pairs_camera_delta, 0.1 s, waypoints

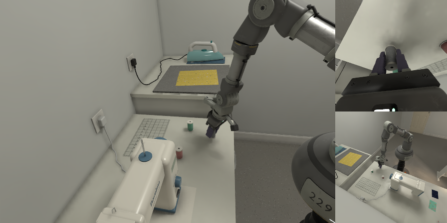R 209 100 941, -12 69 71, -73 43 -54, 30. Camera 1417, -10 -84 -53

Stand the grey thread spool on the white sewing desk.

position x=+0 y=+6 z=+5 grip=-10
